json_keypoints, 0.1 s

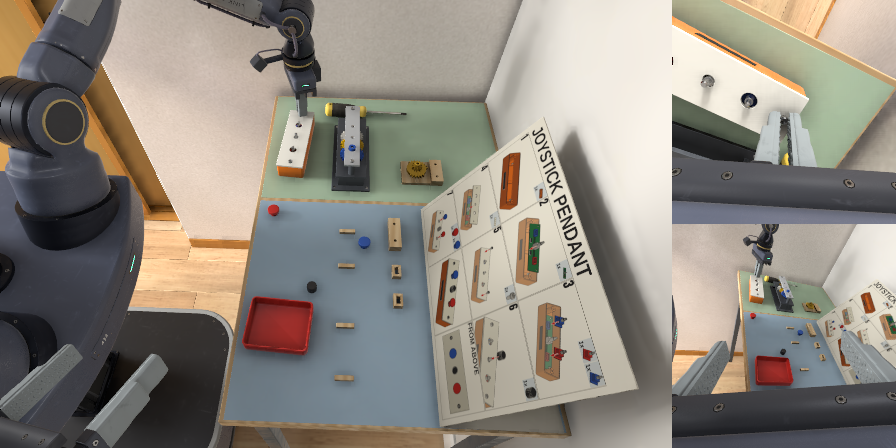R 330 -191 1121, 32 89 -32, 90 -18 40, 110. L 442 493 854, 0 0 -100, -33 94 0, 7. Base. Camera 543 -302 1524, -1 57 -82, 100 4 1
{"right": {"points": [292.2, -298.0, 1159.5, 272.1, -179.4, 1095.1, 388.8, -202.4, 1147.6]}, "left": {"points": [441.6, 492.8, 973.5, 437.2, 505.5, 853.5, 446.3, 479.8, 853.6]}, "base": [0.0, 0.0, 0.000]}

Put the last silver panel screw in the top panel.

{"right": {"points": [292.2, -298.1, 1159.4, 272.2, -179.5, 1094.9, 388.8, -202.4, 1147.6]}, "left": {"points": [441.6, 493.0, 973.5, 435.3, 510.8, 853.5, 448.0, 474.7, 853.6]}, "base": [0.1, 0.0, 0.000]}
